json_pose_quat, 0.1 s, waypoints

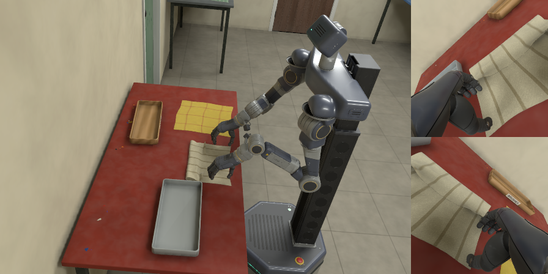R 401 -62 36, 6 0 -100, 100 -3 6, 57, tips 15 11 124, 21 83 125, 4 83 125, -12 83 121, -28 85 109. L 409 174 36, 6 0 -100, -100 2 -6, 58, tips 15 -10 124, 21 -83 125, 4 -83 125, -13 -83 122, -28 -85 109. Base. Camera 520 1377 1135, -2 -80 -60, -100 -4 8
{"right": {"position": [0.401, -0.062, 0.036], "rotation": [0.020, 0.716, 0.697, 0.020], "gripper": 0.057, "thumb": [0.015, 0.011, 0.124], "index": [0.021, 0.083, 0.125], "middle": [0.004, 0.083, 0.125], "ring": [-0.012, 0.083, 0.121], "little": [-0.028, 0.085, 0.109]}, "left": {"position": [0.409, 0.174, 0.036], "rotation": [0.020, -0.699, 0.715, -0.022], "gripper": 0.058, "thumb": [0.015, -0.010, 0.124], "index": [0.021, -0.083, 0.125], "middle": [0.004, -0.083, 0.125], "ring": [-0.013, -0.083, 0.122], "little": [-0.028, -0.085, 0.109]}, "base": [0.000, 0.000, 0.000]}

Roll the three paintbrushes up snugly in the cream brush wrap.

{"right": {"position": [0.377, -0.060, 0.029], "rotation": [0.004, 0.717, 0.698, 0.004], "thumb": [0.015, 0.010, 0.124]}, "left": {"position": [0.381, 0.176, 0.029], "rotation": [0.004, -0.699, 0.715, -0.002]}}
